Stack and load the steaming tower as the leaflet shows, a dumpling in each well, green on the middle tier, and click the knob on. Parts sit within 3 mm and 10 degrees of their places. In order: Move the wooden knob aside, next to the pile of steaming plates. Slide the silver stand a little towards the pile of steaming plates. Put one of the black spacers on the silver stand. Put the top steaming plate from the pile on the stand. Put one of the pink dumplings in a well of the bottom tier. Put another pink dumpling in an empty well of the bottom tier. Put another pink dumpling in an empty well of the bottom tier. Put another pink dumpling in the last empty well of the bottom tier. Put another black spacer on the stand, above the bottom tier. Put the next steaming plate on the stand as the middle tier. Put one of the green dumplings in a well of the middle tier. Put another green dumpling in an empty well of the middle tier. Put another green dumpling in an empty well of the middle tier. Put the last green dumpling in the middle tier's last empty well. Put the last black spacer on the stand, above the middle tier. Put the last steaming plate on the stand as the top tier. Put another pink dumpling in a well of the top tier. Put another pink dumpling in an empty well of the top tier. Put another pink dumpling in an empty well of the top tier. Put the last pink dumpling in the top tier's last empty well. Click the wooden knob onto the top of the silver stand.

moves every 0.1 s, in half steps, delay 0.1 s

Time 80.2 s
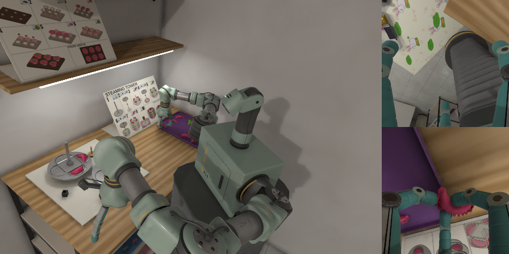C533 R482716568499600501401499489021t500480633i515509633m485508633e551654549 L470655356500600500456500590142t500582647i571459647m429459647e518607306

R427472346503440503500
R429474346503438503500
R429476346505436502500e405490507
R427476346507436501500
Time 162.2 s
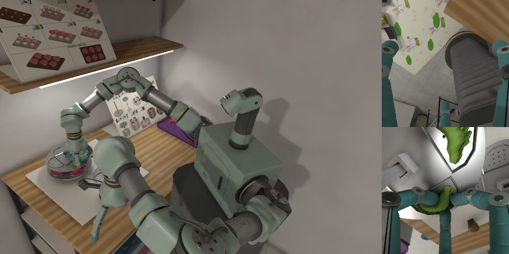C533 R399700453500600500598500482025t500478633i517510633m483510633e452604484 L470655356500600500456500590142t500582647i571459647m429459647e518606306

Rt500494500
hold
hold
hold
R504492498 L504494498
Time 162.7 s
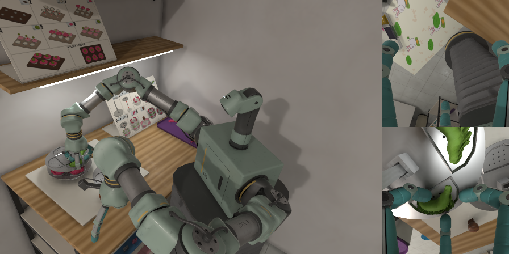C533 R399700453500600500598500482045t500469633i526515633m474516633e452604484 L470655356500600500456500590142t500582647i571459647m429459647e518606306

R504480498e496488495 L504480498e496484502
R504460498e496470495 L504462498e496466502
R504440498e497452497 L504442500e497448503
R504430500e498444496 L504432500e497440503
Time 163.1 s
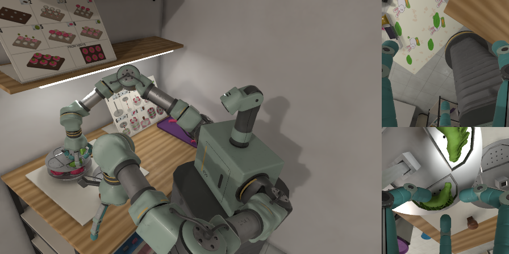C533 R399696453500600500598500482045t500469633i526515633m474516633e452602484 L470651356500600500456500590142t500582647i571459647m429459647e518604306

R504430500e498442495 L504432500e498438505
R503434501e498444495 L502434499e497440503
R502446499e494450492 L502446499e496448502
R502462499e492466493 L502464499e495464498
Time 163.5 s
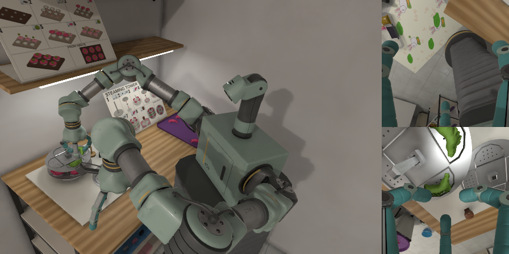C533 R399685453500600500598500482045t500469633i526515633m474516633e453592484 L470640356500600500456500590142t500582647i571459647m429459647e519594306

Re492484493
hold
hold
hold
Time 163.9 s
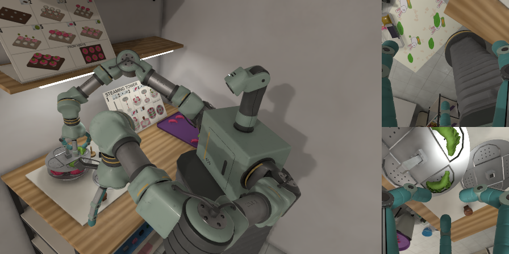C533 R399682453500600500598500482045t500469633i526515633m474516633e452587484 L470637356500600500456500590142t500582647i571459647m429459647e518589306

hold
hold
R520496515
R537496534
R563496564
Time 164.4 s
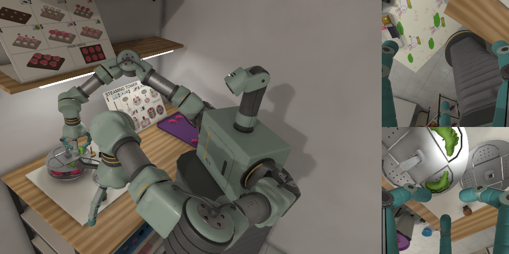C533 R400682454500600500598500482045t500469633i526515633m474516633e452587484 L470637356500600500456500590142t500582647i571459647m429459647e518589306

R586498584
R605500602
R615500611500502500500
R619502615
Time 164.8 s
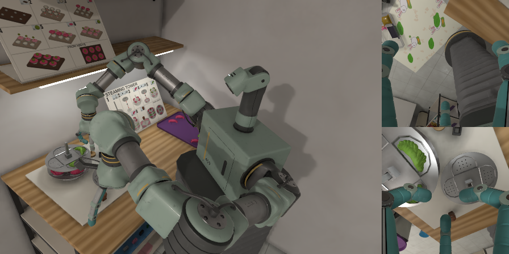C533 R416682470500600500598500482045t500469633i526515633m474516633e463581503 L470637356500600500456500590142t500582647i571459647m429459647e518589306

R620504617
R621508615
R621512615
R622514616502502499500
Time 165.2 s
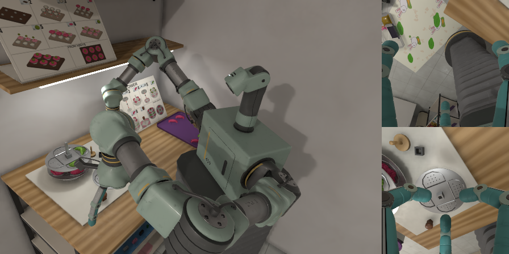C533 R433684487499600500598501481045t500469633i526515633m474516633e476579516 L470637356500600500456500590142t500582647i571459647m429459647e518589306

R620516617
R621518619
R621520619502502499500
R621522619501504497500
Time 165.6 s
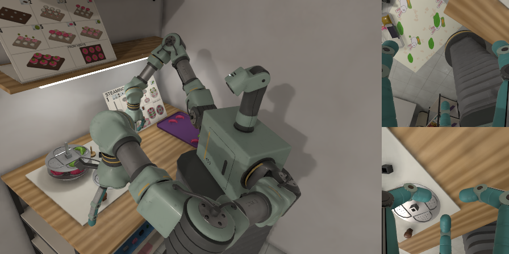C533 R455687508499600500598501480045t500469633i526515633m474516633e497575529 L470637356500600500456500590142t500582647i571459647m429459647e518589306

R618522618
R618524618
R620524617502502499500
R620526617
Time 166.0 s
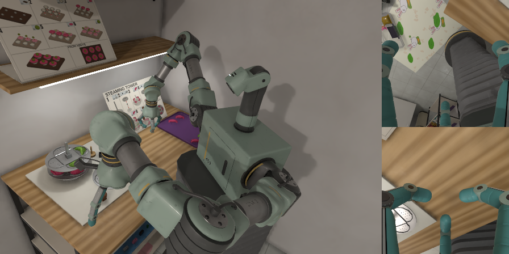C533 R472691525500600499598500479045t500469633i526515633m474516633e508573533 L470637356500600500456500590142t500582647i571459647m429459647e518589306

R620526617502504499500
R618526618
R620526617500504500500
R620528617
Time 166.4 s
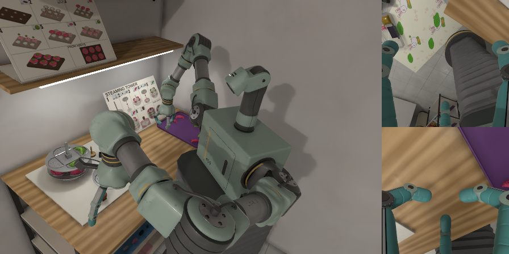C533 R491696544500600500597500477045t500469633i526515633m474516633e522574537 L470637356500600500456500590142t500582647i571459647m429459647e518589306

R620528617502502499500
R619530615502502499500
R618530616 L504498498
R617534614500502500500e599574520
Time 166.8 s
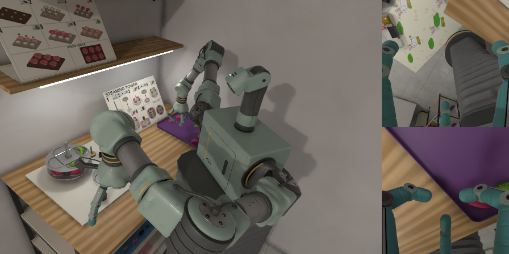C533 R511701563499600500597500476045t500469633i526515633m474516633e540581541 L470637356500600500456500590142t500582647i571459647m429459647e518589306

R617536614e591582516
R614542609502502499500e577588516
R608546605502502499500
R593550590502502499500
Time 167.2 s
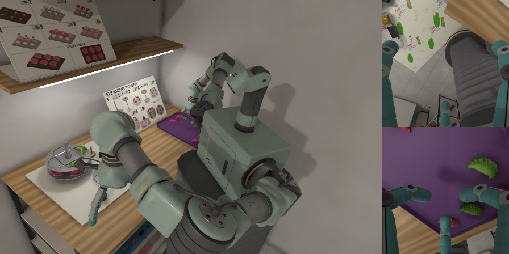C533 R529708582499600499597501474045t500469633i526515633m474516633e556594544 L470637356500600500456500590142t500582647i571459647m429459647e518589306

R576550573
R553546551
R534540531
R517526514
